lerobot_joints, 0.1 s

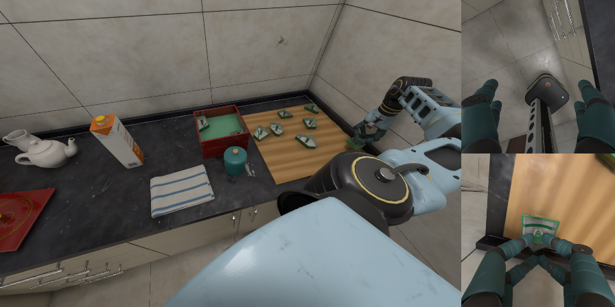R joints 96 119 -99 61 -93 82 129, 99 -777 832, 0 -7 -100, 99 -11 0, 8, tips 18 -12 131, 19 13 131, -19 6 128, -19 -6 128. L joints 115 109 -97 133 -84 108 -23, 288 405 941, 0 0 -100, 67 -74 0, 112, tips 19 66 131, 19 -66 131, -19 -66 131, -19 66 131. Torso joints 607. Base. Head -40 52. Camera 108 -50 1300, 48 -40 -78, -64 -77 0
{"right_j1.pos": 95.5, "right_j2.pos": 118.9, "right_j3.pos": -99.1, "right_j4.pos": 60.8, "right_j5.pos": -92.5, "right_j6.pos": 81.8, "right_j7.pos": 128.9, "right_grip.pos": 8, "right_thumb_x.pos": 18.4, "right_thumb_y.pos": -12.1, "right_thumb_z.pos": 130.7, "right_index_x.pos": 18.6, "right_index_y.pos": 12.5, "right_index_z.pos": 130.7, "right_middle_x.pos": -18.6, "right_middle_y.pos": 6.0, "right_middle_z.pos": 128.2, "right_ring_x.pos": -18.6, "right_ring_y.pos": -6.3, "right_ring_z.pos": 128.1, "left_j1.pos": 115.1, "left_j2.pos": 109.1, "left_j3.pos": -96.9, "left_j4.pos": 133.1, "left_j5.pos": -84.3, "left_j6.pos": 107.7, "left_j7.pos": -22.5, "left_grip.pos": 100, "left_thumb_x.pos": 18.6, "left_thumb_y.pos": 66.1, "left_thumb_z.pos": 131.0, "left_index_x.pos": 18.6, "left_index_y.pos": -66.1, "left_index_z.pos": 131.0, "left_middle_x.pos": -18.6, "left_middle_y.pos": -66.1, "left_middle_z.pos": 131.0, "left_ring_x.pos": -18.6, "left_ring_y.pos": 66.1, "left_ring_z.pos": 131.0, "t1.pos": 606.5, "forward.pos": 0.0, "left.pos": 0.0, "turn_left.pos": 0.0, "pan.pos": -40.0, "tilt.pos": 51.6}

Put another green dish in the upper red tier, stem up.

{"right_j1.pos": 92.7, "right_j2.pos": 123.3, "right_j3.pos": -91.8, "right_j4.pos": 80.3, "right_j5.pos": -94.2, "right_j6.pos": 87.5, "right_j7.pos": 135.7, "right_grip.pos": 0, "right_thumb_x.pos": 18.4, "right_thumb_y.pos": -4.5, "right_thumb_z.pos": 127.6, "right_index_x.pos": 18.6, "right_index_y.pos": 1.0, "right_index_z.pos": 126.2, "right_middle_x.pos": -18.6, "right_middle_y.pos": 2.5, "right_middle_z.pos": 126.7, "right_ring_x.pos": -18.6, "right_ring_y.pos": -2.8, "right_ring_z.pos": 126.5, "left_j1.pos": 115.3, "left_j2.pos": 108.9, "left_j3.pos": -96.6, "left_j4.pos": 132.9, "left_j5.pos": -84.0, "left_j6.pos": 108.0, "left_j7.pos": -22.5, "left_grip.pos": 100, "left_thumb_x.pos": 18.6, "left_thumb_y.pos": 66.1, "left_thumb_z.pos": 131.0, "left_index_x.pos": 18.6, "left_index_y.pos": -66.1, "left_index_z.pos": 131.0, "left_middle_x.pos": -18.6, "left_middle_y.pos": -66.1, "left_middle_z.pos": 131.0, "left_ring_x.pos": -18.6, "left_ring_y.pos": 66.1, "left_ring_z.pos": 131.0, "t1.pos": 604.4, "forward.pos": 0.0, "left.pos": -0.1, "turn_left.pos": 0.0, "pan.pos": -40.0, "tilt.pos": 51.6}
